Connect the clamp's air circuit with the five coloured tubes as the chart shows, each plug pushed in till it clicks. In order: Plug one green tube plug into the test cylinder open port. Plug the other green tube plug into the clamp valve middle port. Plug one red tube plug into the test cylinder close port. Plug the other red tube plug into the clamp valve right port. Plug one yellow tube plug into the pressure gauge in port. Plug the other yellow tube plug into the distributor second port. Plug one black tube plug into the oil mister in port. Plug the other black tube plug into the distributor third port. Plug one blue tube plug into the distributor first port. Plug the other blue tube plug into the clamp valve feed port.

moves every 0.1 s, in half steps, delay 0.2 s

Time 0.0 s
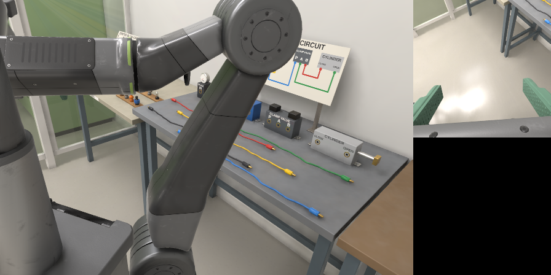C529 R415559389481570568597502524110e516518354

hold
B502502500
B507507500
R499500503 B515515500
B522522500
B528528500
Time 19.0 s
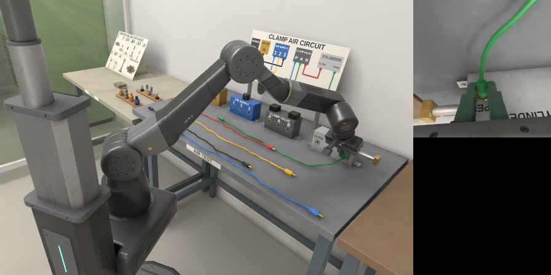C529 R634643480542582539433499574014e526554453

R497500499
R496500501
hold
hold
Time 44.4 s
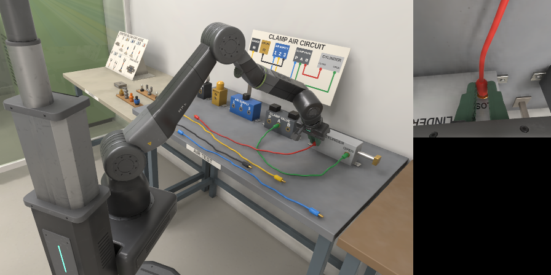C529 R614642502542582539432500574014e513544464

R499502498
hold
R498502501
hold
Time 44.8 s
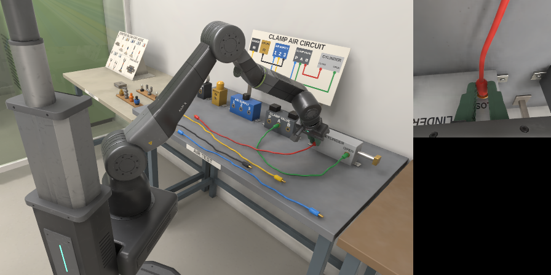C529 R614642502544580540433500574014e512543463

R498502501502500499514
hold
hold
hold
hold
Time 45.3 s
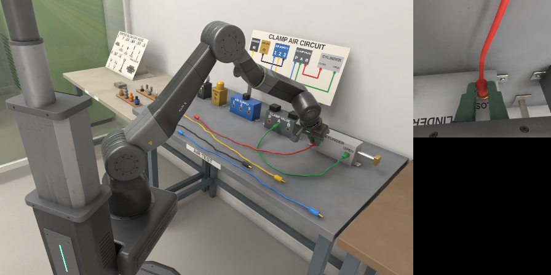C529 R614643502544580541433500574027e512543463

hold
R496494498
R488480489
R475462483
R452448489500494500500
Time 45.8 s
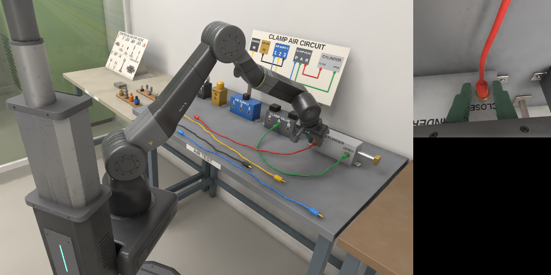C529 R614643502544580541433500574028e511541462

R431448500498486501500
R416464525498476501500
R408486549498470501500
R404498559498466501500
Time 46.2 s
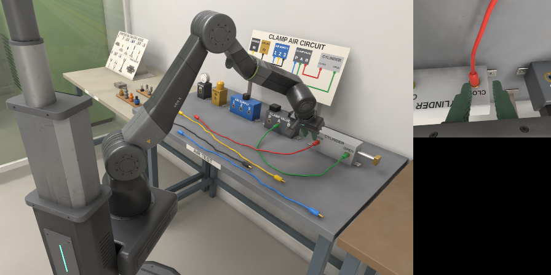C529 R602632501541580543427500569028e501532459

R404498561498466501500
R404498561500466500500
R403500560500466500500
R403498560498466501500
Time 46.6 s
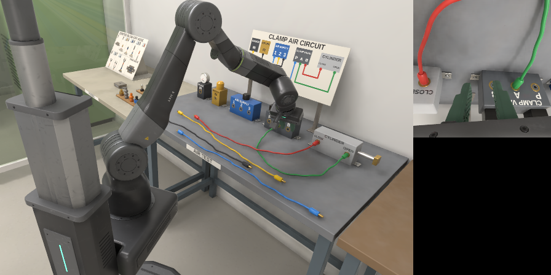C529 R582632514529581551413501549028e492528461

R403498560498466501500
R403500560498466501500
R403500557498466501500
R402498558498466501500
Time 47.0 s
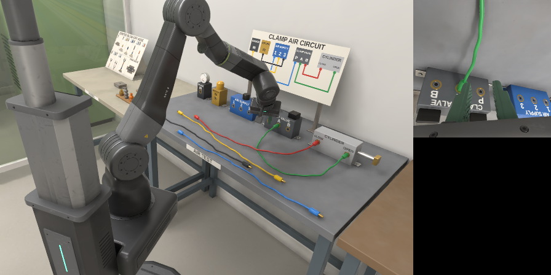C529 R561632528515582556403501525028e484525464

R402498558500466500500
R404498559500466500500
R403498557498466501500
R403498557498466501500
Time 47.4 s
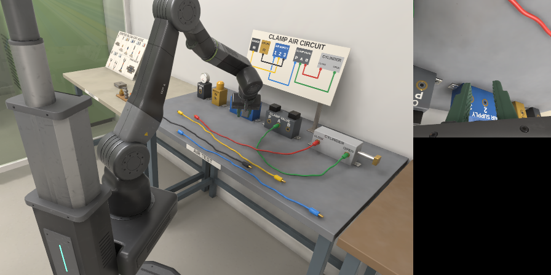C529 R539632541501582557400501499028e478524468

R403500557498464501500
R405500556498466501500
R405498556500466500500
R402500555500466500500
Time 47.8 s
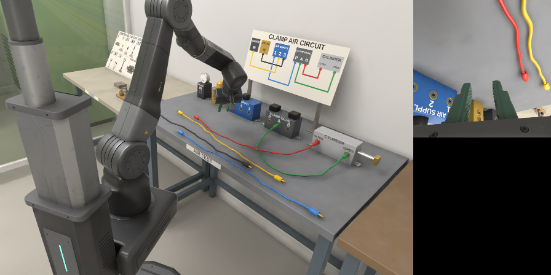C529 R519632554486583553404501473028e472524474

R409506551498468501500
R435522536499476503500
R463538520501486502500
R486528507
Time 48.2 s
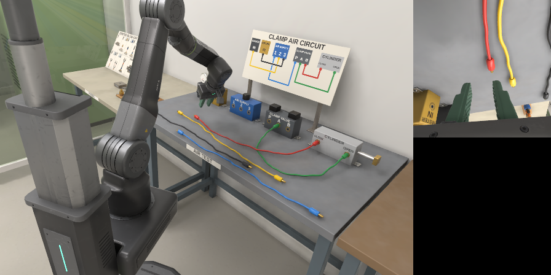C529 R499634566473584548413500451028e469527481

hold
hold
hold
hold
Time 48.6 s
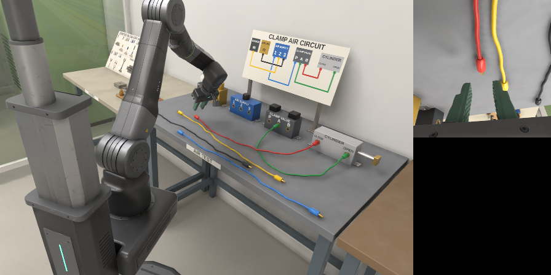C529 R496638567471584547415500447028e469528484

hold
R501500497
hold
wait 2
R495516503
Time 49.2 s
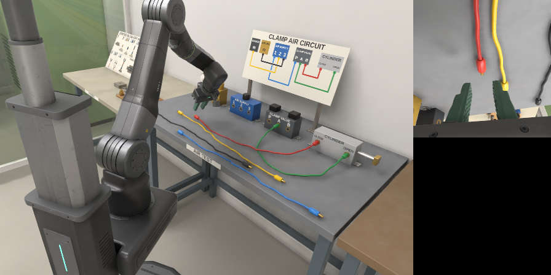C529 R496639567471583547415500448028e469528484

R491534508
R492544510
R494544506
R496536501
R499522498
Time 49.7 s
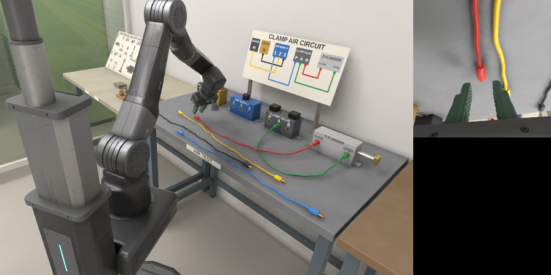C529 R495646569471583547415500447028e471532489

R501510497
hold
hold
R499498498500498500472
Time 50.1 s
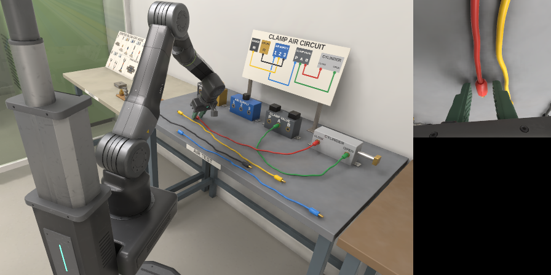C529 R495651569471583547415500447028e472533491

hold
R499498498500500500500
hold
hold
